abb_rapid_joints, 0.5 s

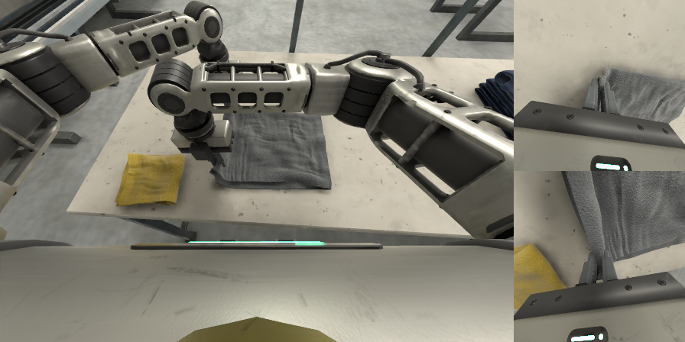R joints 75 -7 -88 88 75 -100 98, 330 95 856, 0 -12 -99, -6 -99 12, 11. L joints 78 21 -83 69 84 -84 45, 535 83 855, -1 -12 -99, -5 -99 12, 8. Torso joints 376. Base. Head 0 62. Camera 104 0 1230, 47 0 -88, 0 -100 0
T_ROB_R: MoveAbsJ [74.8,-6.6,-88.2,88.3,75.5,-100.0,97.8], vmax, fine, tool0;
T_ROB_R: g_MoveTo 11.0;
T_ROB_L: MoveAbsJ [78.2,20.8,-83.2,69.3,84.0,-83.6,44.5], vmax, fine, tool0;
T_ROB_L: g_MoveTo 7.6;
Set_torso [376.0];
Set_base [0.0,0.0,0.0];
Set_head [-0.1,62.0];

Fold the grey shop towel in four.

T_ROB_R: MoveAbsJ [77.7,2.3,-84.8,100.1,78.9,-98.9,99.9], vmax, fine, tool0;
T_ROB_R: g_MoveTo 6.0;
T_ROB_L: MoveAbsJ [82.7,14.2,-84.0,66.9,83.2,-89.5,49.0], vmax, fine, tool0;
T_ROB_L: g_MoveTo 5.0;
Set_base [-0.2,0.0,0.0];
